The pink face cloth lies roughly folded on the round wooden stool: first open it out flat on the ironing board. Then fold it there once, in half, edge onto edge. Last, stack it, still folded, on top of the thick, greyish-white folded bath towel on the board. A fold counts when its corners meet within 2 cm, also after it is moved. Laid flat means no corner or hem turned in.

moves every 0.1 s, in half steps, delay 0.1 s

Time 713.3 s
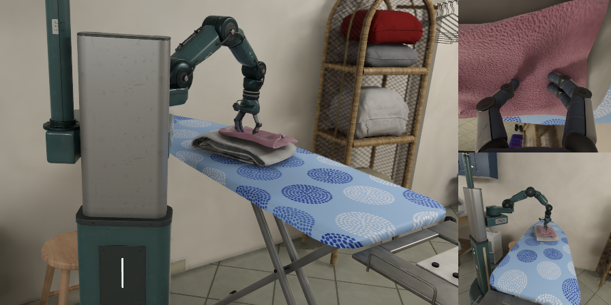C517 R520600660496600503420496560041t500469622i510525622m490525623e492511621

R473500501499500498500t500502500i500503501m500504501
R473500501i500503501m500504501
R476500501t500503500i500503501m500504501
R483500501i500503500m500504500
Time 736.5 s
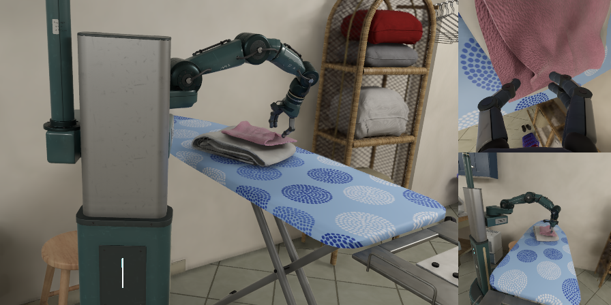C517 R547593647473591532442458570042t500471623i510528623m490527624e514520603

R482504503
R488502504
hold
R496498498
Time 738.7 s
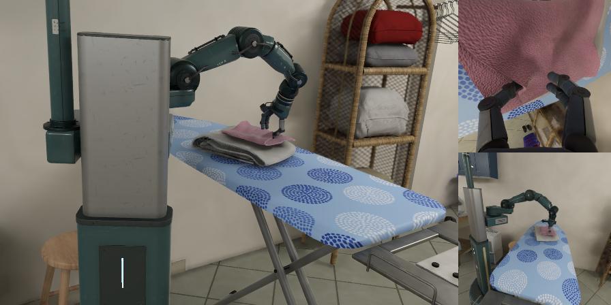C517 R540595651473591532443458571035t500474622i510524623m490523623e511518606

Rt500505500i500495500m500494500
R501498494t500505500i500495500m500494500
Rt500505500i500495500m500494500
R499500496t500505500i500495500m500494500
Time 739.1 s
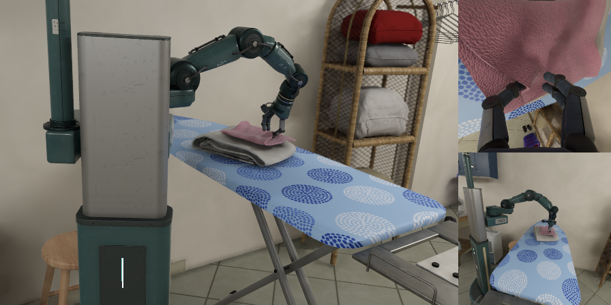C517 R541595650473591532443458571023t500479622i510518623m490516623e511518605

R499500496t500505500i500495500m500494500
R501500494t500505500i500495500m500494500
Rt500505500i500495500m500495500
R502498496t500505500i500495500
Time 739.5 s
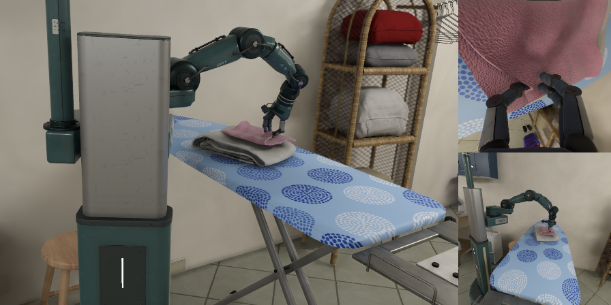C517 R541596650473591532443458571011t500485622i510513623m490510624e511518605

Rt500505500i500495500
R499500496t500506498i500495498m500495498
Rt500516492i500487494m500486494
Rt500522487i500482491m500480490
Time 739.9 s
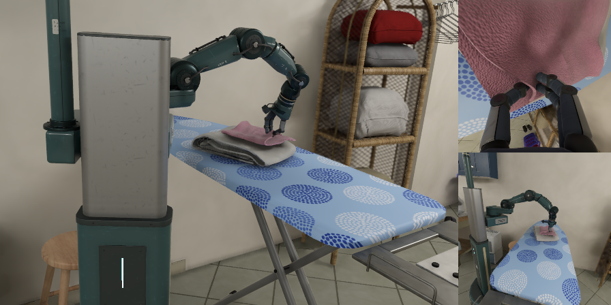C517 R541596649473591532443458571002t500491621i510508622m490507623e512518605

Rt500518490i500486493m500484492
Rt500516492i500488495m500485494
Rt500514493i500489495m500487494
Rt500513494i500490496
Rt500512494i500491496m500488494
Rt500511495i500492497m500489495
R498496497m500490496
R502490496t500510496i500493497
R505482494
R508478491t500509496m500491496
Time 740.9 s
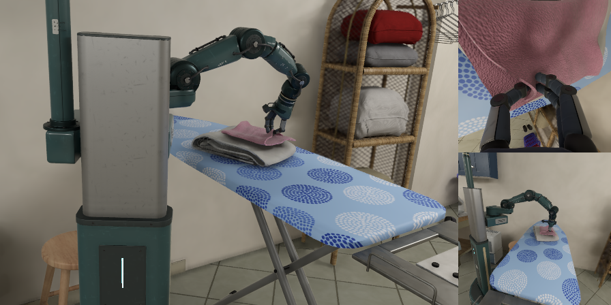C517 R542594649473591532443458571002t500490622i510507623m490506623e512518604

R510480490i500494497
R513486487t500508497i500494498m500492497
R516492485t500507497i500495498
R517496482m500493497
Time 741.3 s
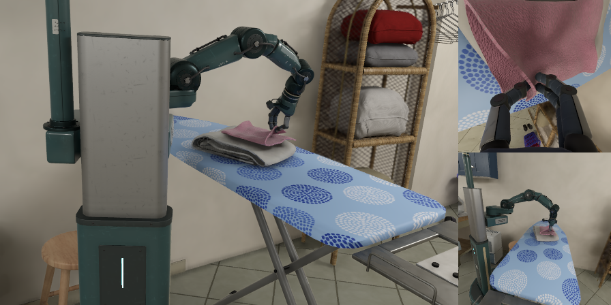C517 R546591646473591532443458571002t500490622i510508623m490506624e513518602

R517498482
R516498485t500506497i500495498
R515496486t500506498
R508496491i500496499m500494498
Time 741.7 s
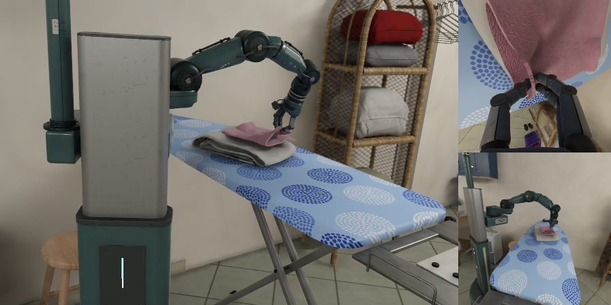C517 R550591643473591532443458571002t500490622i510508623m490506623e516520600

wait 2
Rt500505498
Rt500504499i500497499m500495498
Rt500503499m500496498
Ri500498499
Rt500502499m500497499
R504502499
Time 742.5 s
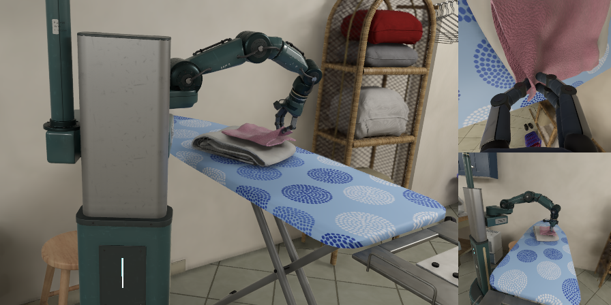C517 R550591643473591532443458571003t500490622i510508623m490506624e516521600

R510506500i500498499
R512510499504500502500t500501500
R509512495505502504500
R508514494505502504500
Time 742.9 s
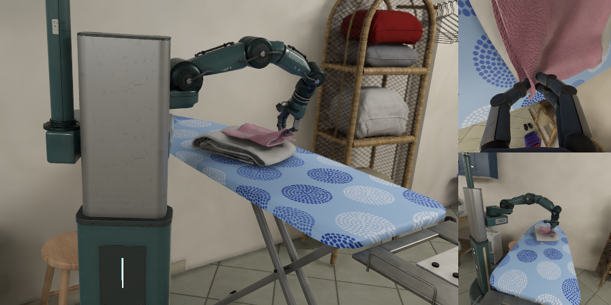C517 R552593643472590534444456570003t500489622i510508623m490506624e518524600

R505514494505500504500i500499500m500498499
R502508496
hold
hold
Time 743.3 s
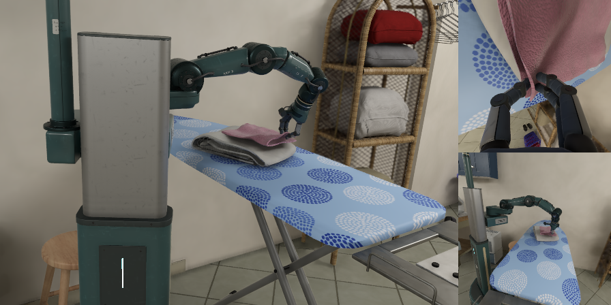C517 R554595642471589536445454569003t500489623i510509624m490506624e520528598

hold
R498500497t500497500i500503500m500503500
Rt500489500i500512500m500513500
Rt500483500i500518500m500521500
Rt500485500i500516500m500519500
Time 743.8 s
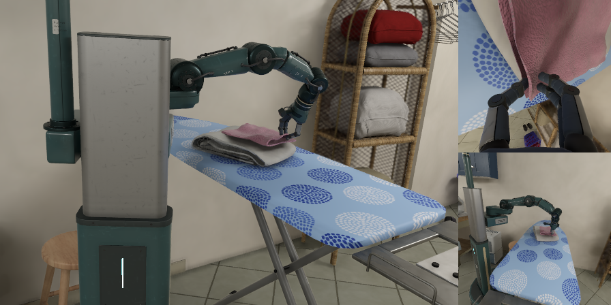C517 R554596642471589536445454569016t500483623i510515624m490512624e520528598

hold
Ri500505499
hold
hold
R499496496
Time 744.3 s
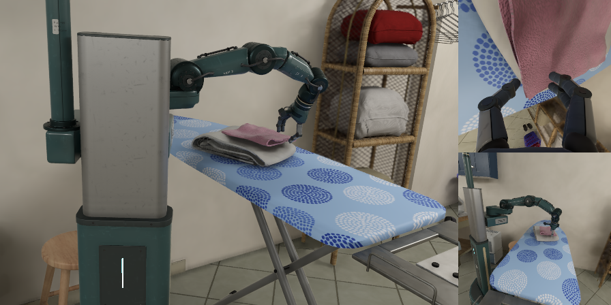C517 R554596642471589536445454569042t500471623i510528623m490528624e520528598

R502496493
R504496492499500498500
R501498492
R504498489498500497500
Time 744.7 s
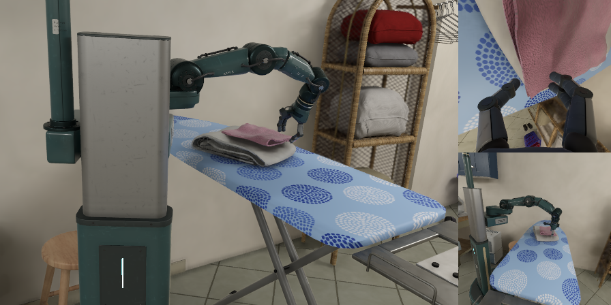C517 R555595641471589535444454569043t500471623i510528623m490528624e520528598

R508500484494500495500
R510500480492500493500
R513502477492500493500
R513502477492500493500
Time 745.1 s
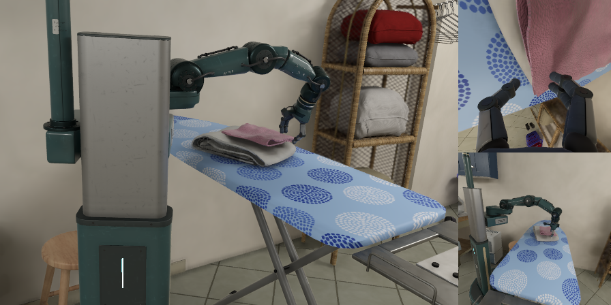C517 R557595638475591532443460571043t500471623i510528623m490528624e521528597

R511498479492500493500
R508484481492500493500
R506472485490500493500
R503460490490500493500
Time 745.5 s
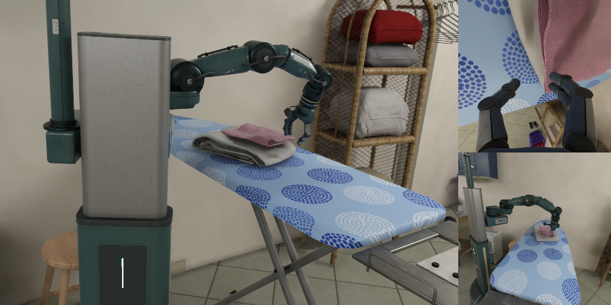C517 R560595634478594527441466573043t500471623i510528623m490528624e520526596

R496450495491500492500
R480450503491500492500
R463454511492500493500
R454458515492500493500
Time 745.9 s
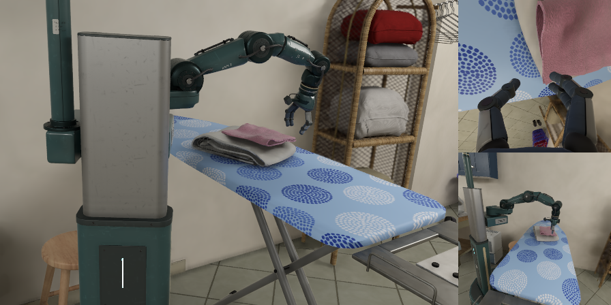C517 R559585633484597520439475575043t500471623i510528623m490528624e516519598

R451460518494500495500
R449462519492500496500
R449462516492500496500
R455466514494500495500
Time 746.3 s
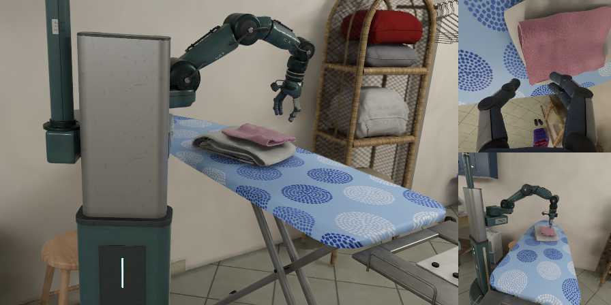C517 R548575638489598513438483577043t500471623i510528623m490528624e504505602

R466474511495500496500
R481486505
hold
hold
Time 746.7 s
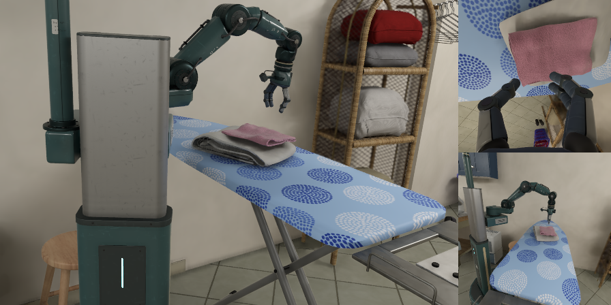C517 R542571640491599510438486577043t500471623i510528623m490528624e500502603

R511502494506494498500
R523508490512488496500
R532512486515486496500
R537514486518484497500
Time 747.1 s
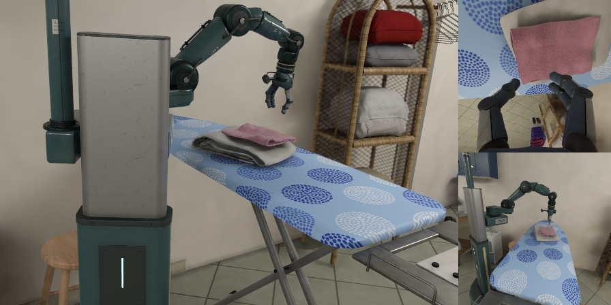C517 R545572639492599514435484574043t500471623i510528623m490528624e501503602

R539516485519482495500
R539516485519482495500
R540516487519482495500
R539518488519482495500
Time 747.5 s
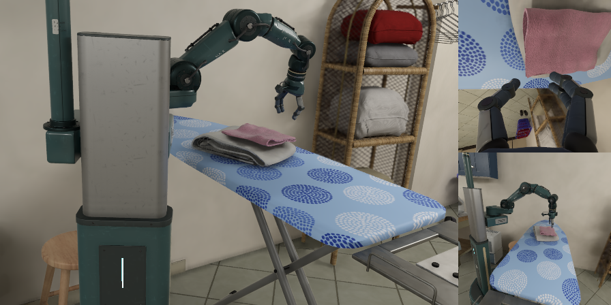C517 R554576636492596526425476562043t500471623i510528623m490528624e508506597

R535520490518482497500
R532522493518482497500
R530524497518482497500
R526524498517484499500
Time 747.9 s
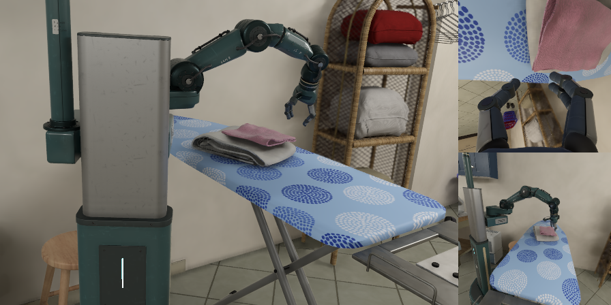C517 R562580635489592538417471547043t500471623i510528623m490528624e516513593

R520524500516486501500
R517520499512488499500
R510510500509492498500
hold
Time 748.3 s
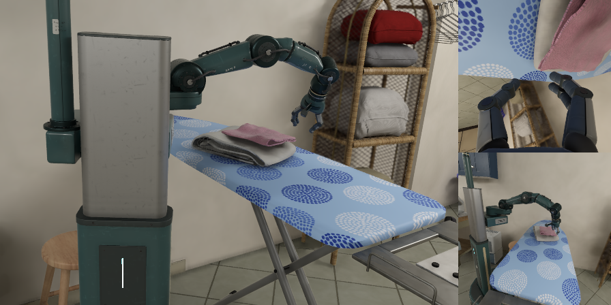C517 R568586635485587547412467533043t500471623i510528623m490528624e523524589

R496500498500500500500
hold
R496498501499502498500
R486492505496508498500
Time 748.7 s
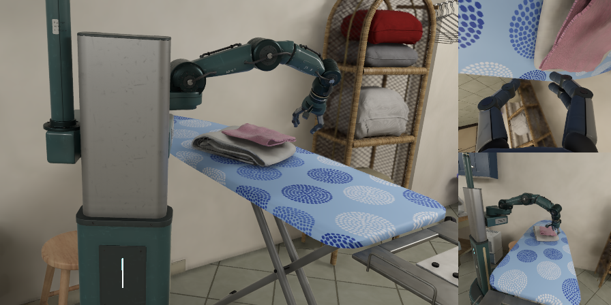C517 R568586635485587547411467532043t500471623i510528623m490528624e523524589

R470484510492514496500
R450476521488522491500
R435470527484530489500
R426470532483536491500
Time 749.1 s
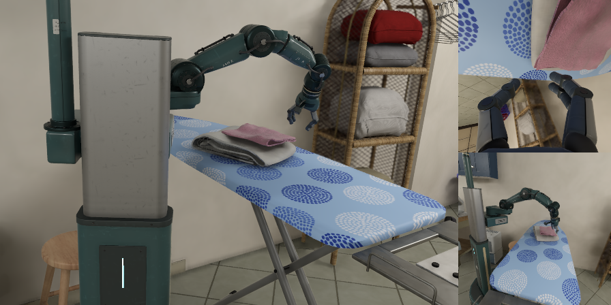C517 R563583638493589544414472543043t500471623i510528623m490528624e516513593

R424474536484540492500
R424482546484542495500
R425490553485544497500
R426498557486546495500
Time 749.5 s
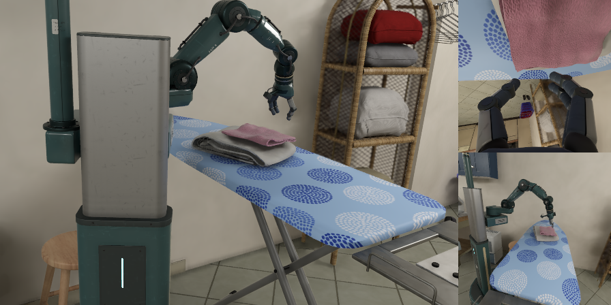C517 R545578648511595530433485572043t500471623i510528623m490528624e493498604

R426500557488546497500
R427500559490548497500
R427500559491548495500
R426502557494548492500
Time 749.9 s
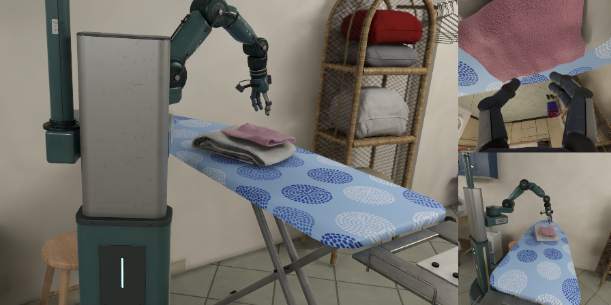C517 R529578661522596516462494592043t500471623i510528623m490528624e478499616

R428502558495548491500
R433504557495546491500
R439510555497544490500
R448514550497538490500
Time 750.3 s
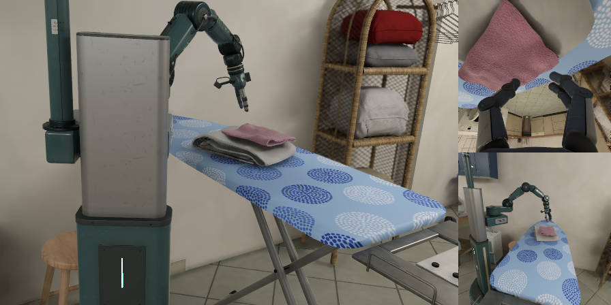C517 R516579672531595504491499600043t500471623i510528623m490528624e469503625

R457518546498534491500
R463522544501530492500
R467524543501528492500
R471522535501524492500
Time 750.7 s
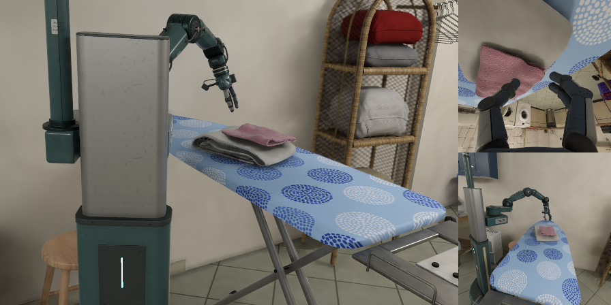C517 R505583685538592492520500598043t500471623i510528623m490528624e461517639

R481516525501518494500
R490508513500510497500
hold
hold
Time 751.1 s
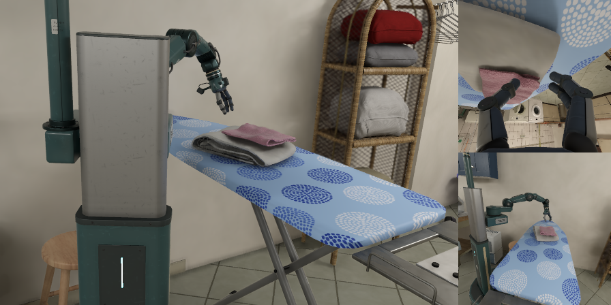C517 R501587690541591488531499595043t500471623i510528623m490528624e460524643

hold
hold
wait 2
R502500496
hold
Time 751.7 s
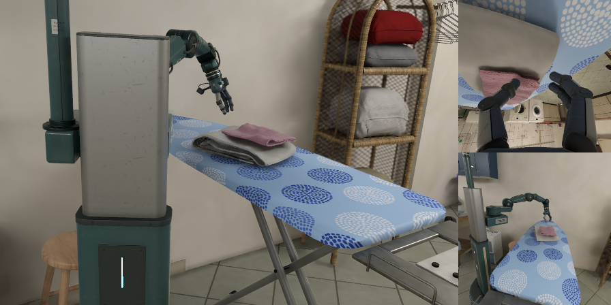C517 R501587690540591488531499595043t500471623i510528623m490528624e460524643

R502498496
hold
hold
R514500495506502498500
R528500491512504499500
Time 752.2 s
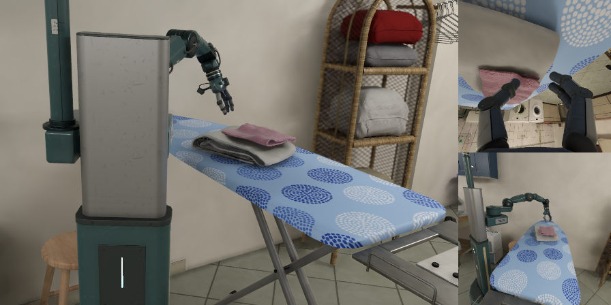C517 R502587689541591489532497595043t500471623i510528623m490528624e461523642

R537500489512504499500
R541500488513504497500
R544500489515504496500
R543500490513504497500
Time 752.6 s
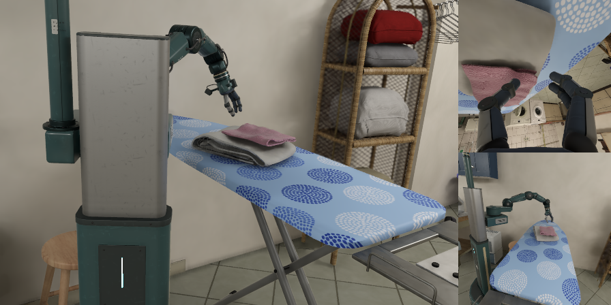C517 R511587688542591497535487593043t500471623i510528623m490528624e465519639

R543500490514504499500
R541502488514504499500
R537500489513504497500
R531500491510504497500
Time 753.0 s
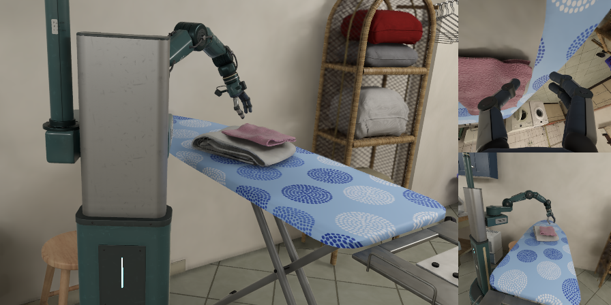C517 R520588686544590505537477590043t500471623i510528623m490528624e469517636

R520500493506502498500
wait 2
R499498498
R499496498t500496499i500504500m500504499
R493484498499498506500t500488499i500512500m500512499
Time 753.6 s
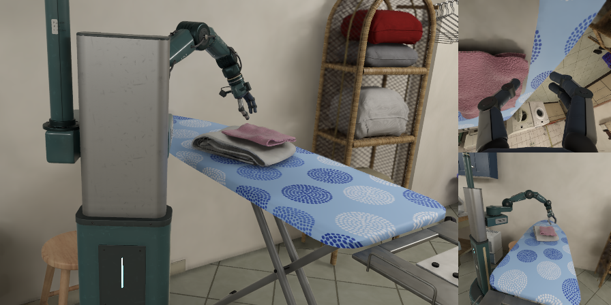C517 R523588685544589506538475589043t500471623i510528623m490528624e470517635

R486470498496496511500t500480500i500520501m500520500
R478454497494492515500t500481500i500519500m500520500
R468444494493488520500
R453442485493486523500
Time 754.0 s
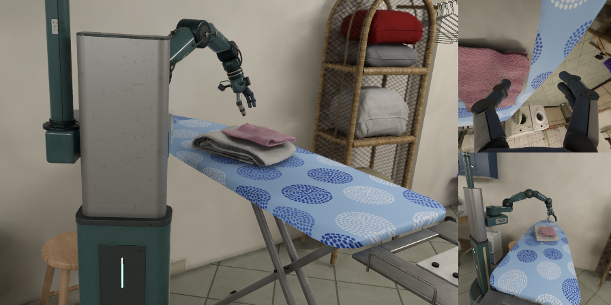C517 R520582686538592505537480591077t500453623i510545624m490545624e471514634

R440446478493486523500
R428448469493484520500
R421452463495482519500i500501500
R417454461495484519500
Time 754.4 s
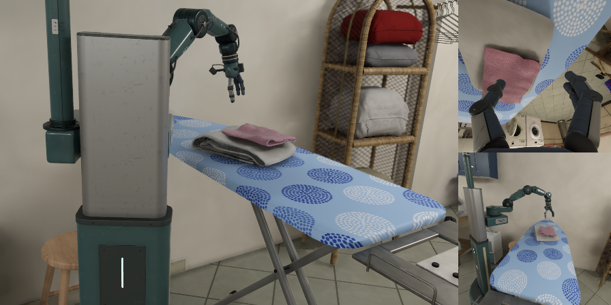C517 R505569681520598504527491596088t500448622i510551623m490551623e465502627

R417454461493484520500
R426458463495484519500
R436464469495486516500
R452474477495490514500
